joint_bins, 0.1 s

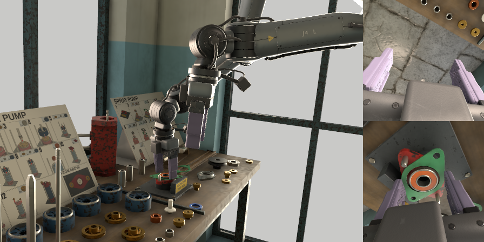R joints 3 3 -36 59 -8 -66 -4, 303 -99 62, -9 -9 -99, 72 -69 0, 64. L joints -42 6 -6 127 28 -81 -22, 199 276 274, 5 7 -100, -7 -100 -7, 94. Torso joints 736. Base. Camera 174 1028 452, 8 -98 -18, -99 -9 7

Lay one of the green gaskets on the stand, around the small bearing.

125 126 133 130 134 130 135 212 128 128 128 128 128 128 128 255 128 128 128 128
